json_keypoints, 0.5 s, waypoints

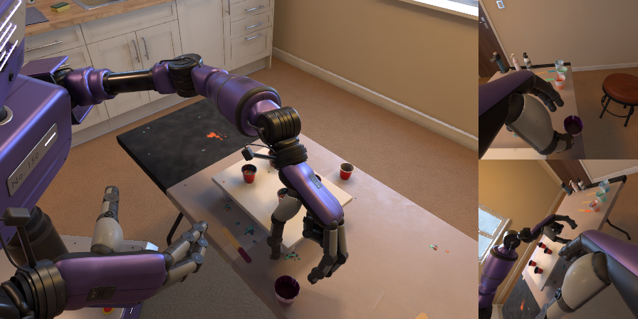R 648 -252 1059, -1 96 -26, 91 -10 -41, 168, tips 26 -18 216, 37 182 218, 7 183 219, -22 184 213, -49 181 180. L 958 -221 872, -21 -42 -88, -89 45 0, 79, tips 27 -29 218, 41 -134 219, 11 -134 219, -18 -70 116, -37 -68 104. Camera 869 -695 1617, -7 75 -66, 100 9 -1
{"right": {"points": [649.8, -367.4, 1090.3, 563.1, -242.2, 1097.3, 733.5, -261.1, 1020.0], "thumb": [26.2, -18.5, 216.2], "index": [36.9, 182.3, 218.3], "middle": [6.9, 183.1, 219.3], "ring": [-21.9, 183.8, 212.8], "little": [-49.1, 180.7, 180.0]}, "left": {"points": [983.7, -171.0, 977.4, 913.9, -198.8, 871.6, 1002.2, -243.6, 871.5], "thumb": [26.6, -29.2, 217.7], "index": [41.3, -134.4, 219.3], "middle": [10.8, -134.5, 219.0], "ring": [-17.5, -70.3, 115.6], "little": [-37.3, -68.4, 104.3]}}

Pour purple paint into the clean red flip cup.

{"right": {"points": [650.1, -367.6, 1090.1, 563.4, -242.4, 1097.0, 733.9, -261.2, 1020.0]}, "left": {"points": [968.6, -201.5, 917.3, 902.8, -231.4, 811.3, 983.3, -272.1, 811.3], "thumb": [26.6, -34.2, 217.7], "index": [41.3, -129.4, 219.3], "middle": [10.8, -130.5, 219.0], "ring": [-17.9, -70.6, 115.4], "little": [-36.5, -68.1, 103.9]}}
